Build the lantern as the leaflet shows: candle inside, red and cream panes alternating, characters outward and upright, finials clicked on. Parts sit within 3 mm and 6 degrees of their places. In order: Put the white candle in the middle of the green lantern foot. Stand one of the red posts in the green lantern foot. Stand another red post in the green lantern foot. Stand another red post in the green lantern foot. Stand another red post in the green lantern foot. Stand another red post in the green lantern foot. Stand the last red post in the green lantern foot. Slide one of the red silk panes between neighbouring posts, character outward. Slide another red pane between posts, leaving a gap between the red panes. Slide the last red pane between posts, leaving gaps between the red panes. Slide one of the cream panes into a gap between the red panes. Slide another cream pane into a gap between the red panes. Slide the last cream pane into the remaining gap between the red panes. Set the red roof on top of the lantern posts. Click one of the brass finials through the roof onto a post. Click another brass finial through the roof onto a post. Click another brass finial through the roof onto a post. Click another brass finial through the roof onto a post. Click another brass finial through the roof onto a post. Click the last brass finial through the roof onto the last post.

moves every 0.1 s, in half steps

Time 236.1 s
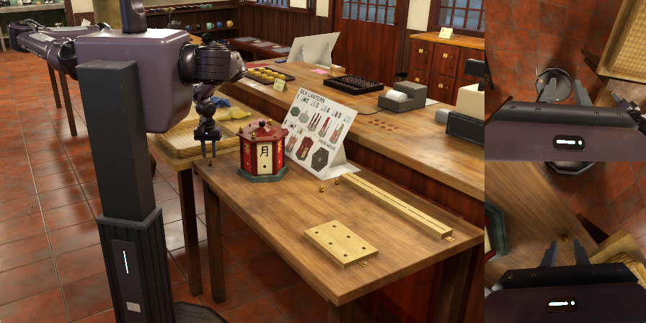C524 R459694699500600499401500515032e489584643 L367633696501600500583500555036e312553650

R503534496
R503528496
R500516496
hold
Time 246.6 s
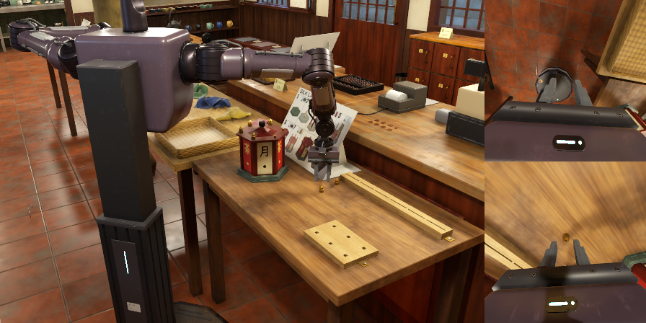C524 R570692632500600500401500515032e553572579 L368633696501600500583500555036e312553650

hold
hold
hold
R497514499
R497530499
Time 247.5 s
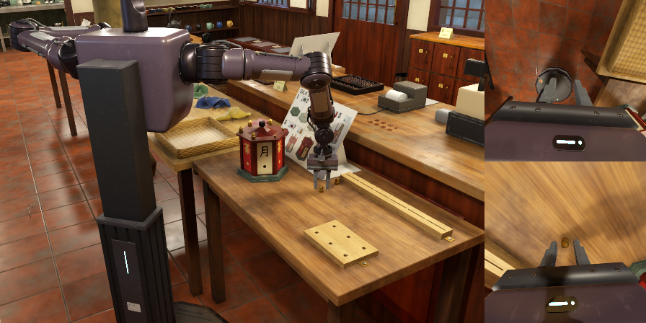C524 R569700632500600500401500515032e552576583 L368633696501600500583500555036e312553650

hold
R499498498500500500474
R499498498
hold
hold
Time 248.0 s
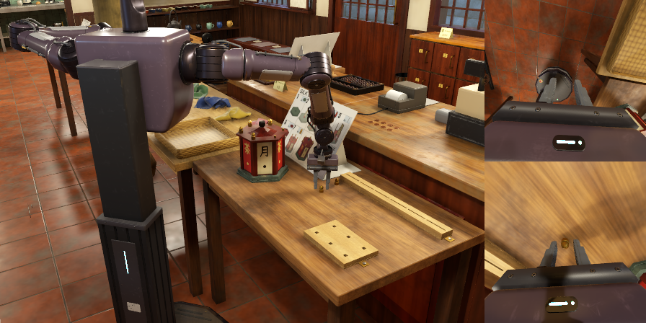C524 R569700632500600500401500515032e552576583 L367633696501600500583500555036e312553650

hold
hold
R499496498
R499488498
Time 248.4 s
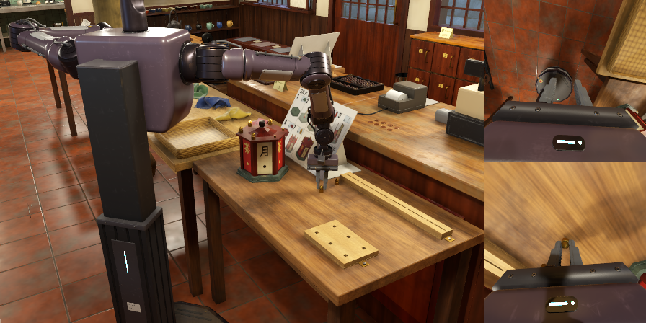C524 R569699632500600500401500515014e552576583 L368633696501600500583500555036e312553650

R497478499
R497474499
R499478498
R499488498
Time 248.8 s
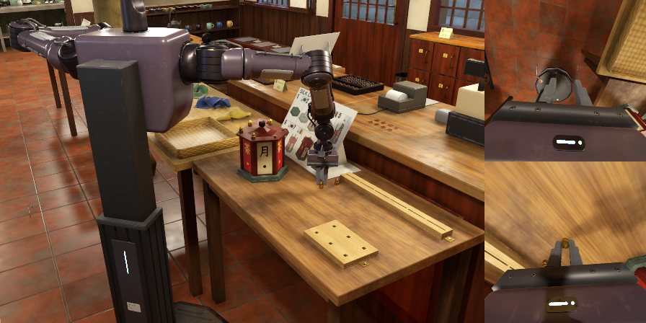C524 R569695632500600500401500515014e552573581 L367633696501600500583500555036e312553650

hold
hold
R487478509
R472458519
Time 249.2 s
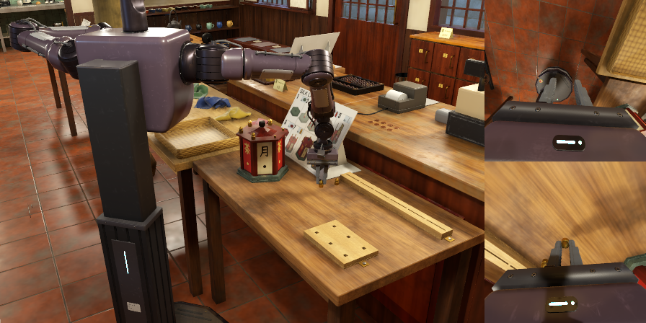C524 R568693633500600500401500515014e552573580 L368633696501600500583500555036e312553650

R456442527
R447432532
R445424537
R441422539
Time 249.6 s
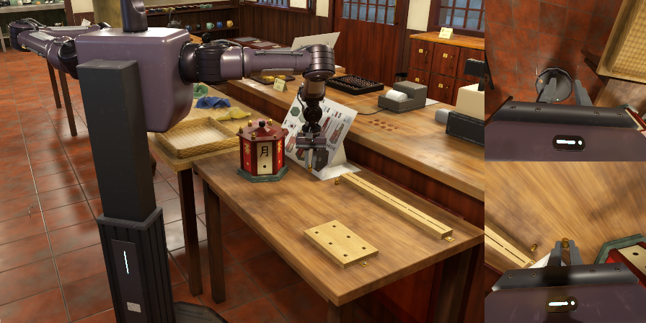C524 R557678641500600500401500515014e553568578 L367633696501600500583500555036e312553650

R440422540e499476521
R440422540e495472530
R441420539
R441422539
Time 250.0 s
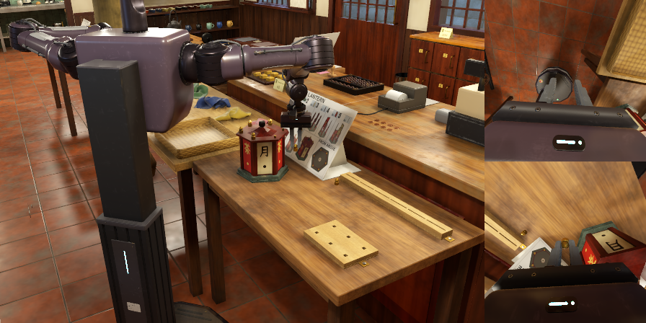C524 R544661650500600500401500515014e552563582 L367633696501600500583500555036e312553650

R440428540
R438434541e487470549
R445450537e484462551
R455468530e483460545
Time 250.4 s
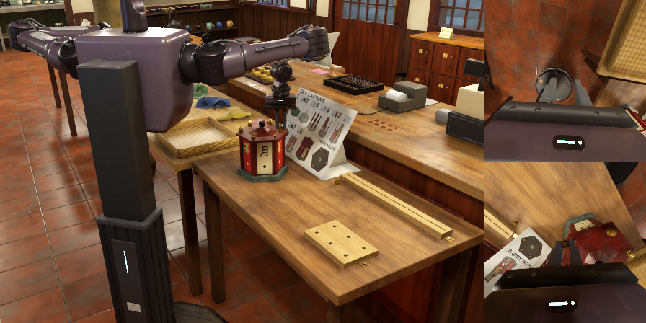C524 R531647659500600500401500515014e550556591 L367633696501600500583500555036e312553650

R471494517e486478534
R488514506
R496514497
R499504498
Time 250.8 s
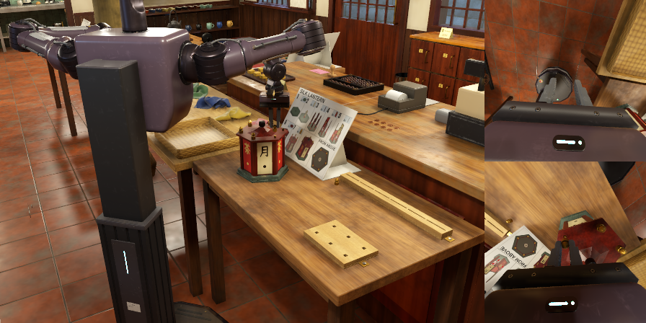C524 R527648662500600499401500515014e548554596 L367633696501600500583500555036e312553650

hold
hold
R499506498
R502516499
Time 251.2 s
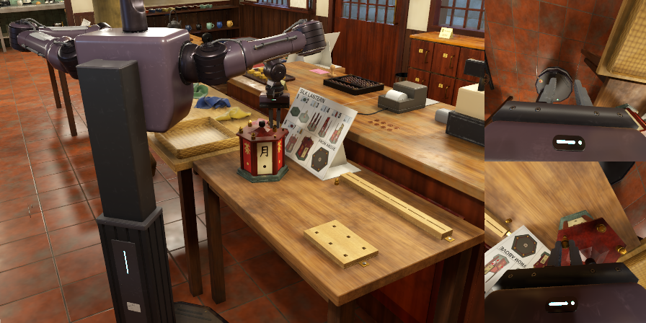C524 R527648662500600500401500515014e548554596 L367633696501600500583500555036e312553650

R502516499
R501512497
R501510497
R501512497
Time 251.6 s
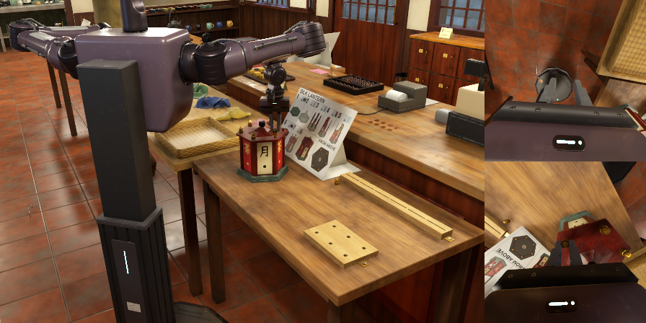C524 R527651662500600499401500515014e548555597 L367633696501600500583500555036e312553650

R498512496
R498514496
R499514498
R499514498
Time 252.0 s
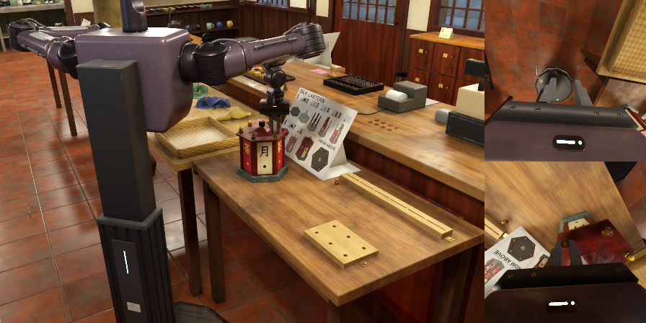C524 R527654662500600500401500515014e548557597 L367633696501600500583499555036e312552650

R500520496
R502524495
R503522496
hold
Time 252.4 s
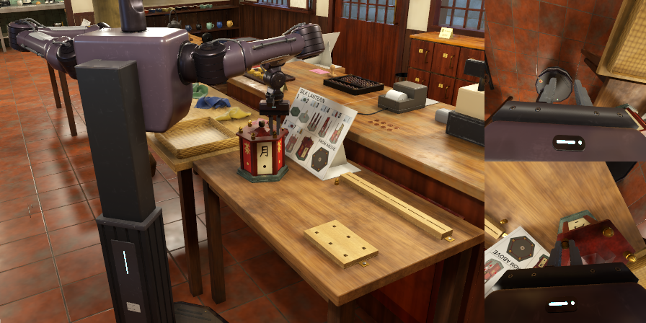C524 R527655663500600500401500515014e548557598 L367633696501600500583499555036e312552650

hold
R501518493
R501510493
R503502492
R502496495
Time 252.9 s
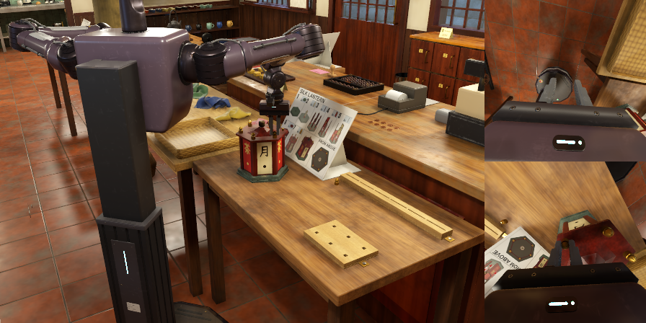C524 R527655662500600500401500515014e548557597 L367633696501600500583500555036e312552650

R500492496
R500490496
hold
hold
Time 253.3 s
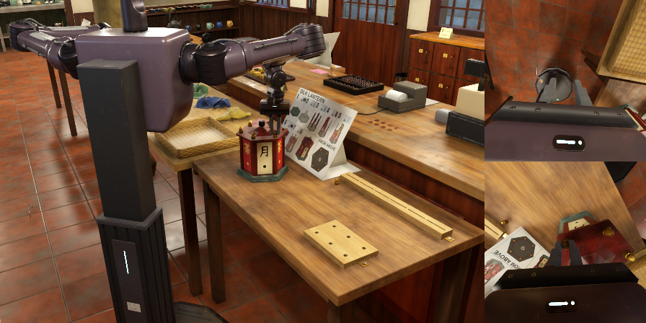C524 R527654662499600500401500515014e548557597 L367633696501600500583500555036e312553649

R499496498
hold
R501500497
R501504497500500500518
